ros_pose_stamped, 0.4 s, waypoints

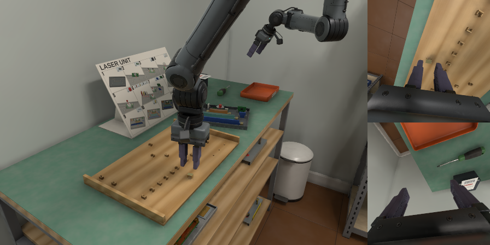R 398 -401 203, 48 -1 -88, 1 100 0, 94. L 139 481 65, 0 0 -100, 95 32 0, 27. Base. Camera -256 975 499, 58 -69 -44, -76 -64 0
right_pose: {position: {x: 0.3975, y: -0.4006, z: 0.2033}, orientation: {x: 0.005, y: 0.969, z: -0.002, w: 0.248}}
right_gripper: {position: 0.0940}
left_pose: {position: {x: 0.1386, y: 0.4807, z: 0.0650}, orientation: {x: 0.581, y: 0.814, z: 0.001, w: 0.001}}
left_gripper: {position: 0.0273}
base: {forward: 0.0000, left: 0.0000, turn_left: 0.000}

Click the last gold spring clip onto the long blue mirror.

right_pose: {position: {x: 0.3974, y: -0.4007, z: 0.2034}, orientation: {x: 0.005, y: 0.969, z: -0.002, w: 0.248}}
left_pose: {position: {x: 0.1401, y: 0.4781, z: 0.0564}, orientation: {x: 0.581, y: 0.814, z: 0.002, w: 0.001}}
left_gripper: {position: 0.0247}
base: {forward: 0.0000, left: -0.0001, turn_left: 0.000}
